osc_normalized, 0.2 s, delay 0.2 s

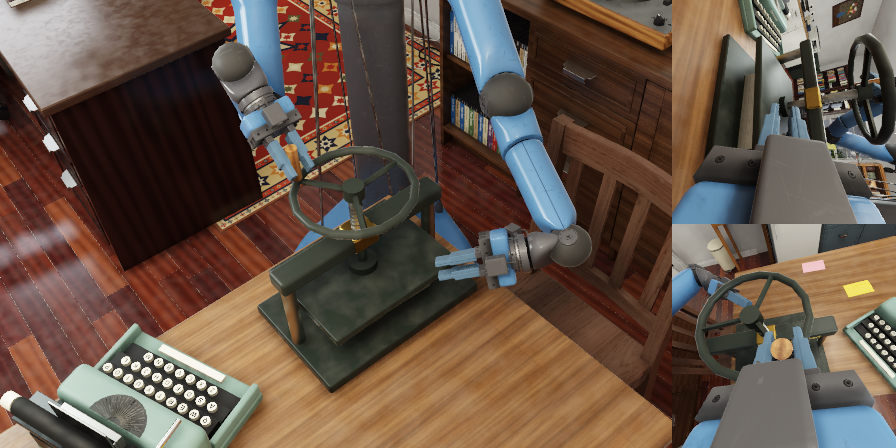R 598 -38 361, 57 56 -60, 70 -72 0, 26. L 663 219 182, 11 -97 -21, -47 -23 85, 16. Camera 1570 268 1247, -68 -18 -71, -15 98 -11

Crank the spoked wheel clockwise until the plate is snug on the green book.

[-0.154, 0.250, -0.007, 0.000, 0.000, 0.001, 1.00, -0.004, 0.012, 0.000, 0.000, 0.000, 0.001, 0.66]
